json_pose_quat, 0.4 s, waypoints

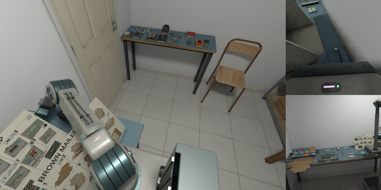R 690 -64 45, 21 80 -56, 97 -25 -1, 36. Base. Head -74 49. Camera -55 75 815, 18 -64 -75, -96 -27 0
{"arm": {"position": [0.690, -0.064, 0.045], "rotation": [0.290, -0.699, -0.538, -0.371], "gripper": 0.036}, "base": [0.000, 0.000, 0.000], "head": [-1.299, 0.851]}

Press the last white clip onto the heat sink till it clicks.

{"arm": {"position": [0.691, -0.056, 0.038], "rotation": [0.290, -0.700, -0.537, -0.371]}}
